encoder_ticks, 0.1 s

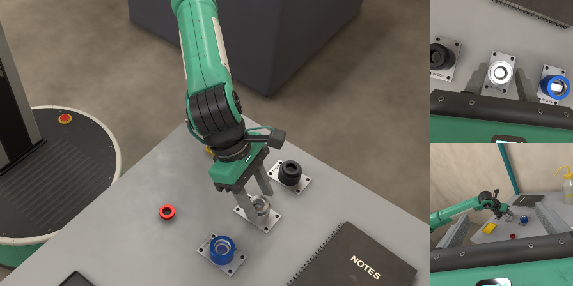R joints 18 40 17 123 -95 60 -5, 569 -324 318, 74 67 -7, 64 -73 -22, 110. L joints 77 0 -79 45 -131 69 54, 848 -1 45, 50 5 -87, 9 -100 -1, 48. Torso joints 624. Camera 1087 -478 845, -37 51 -77, 78 62 4
2248,2501,2238,3452,965,2736,1987,110,2924,2049,1145,2557,559,2836,2659,48,624

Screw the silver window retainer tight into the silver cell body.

2248,2501,2238,3452,965,2736,1987,110,2936,1982,1136,2459,521,2894,2824,48,624
